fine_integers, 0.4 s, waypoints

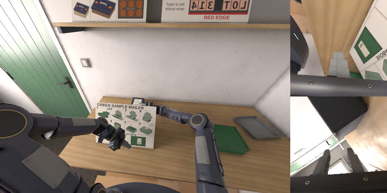R 699 123 941, 41 88 -23, -50 1 -86, 34. L 324 138 959, -4 -61 -79, 100 2 -7, 0. Base. Camera 58 15 1555, 79 8 -61, 10 -100 0
69935,12304,94099,-16197,7910,336,3448,32419,13805,95886,18150,19025,-6944,0,0,0,0

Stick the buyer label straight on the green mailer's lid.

70973,14545,93750,-16180,7931,318,3448,32429,13769,95899,18149,19024,-6952,78,-2,0,2
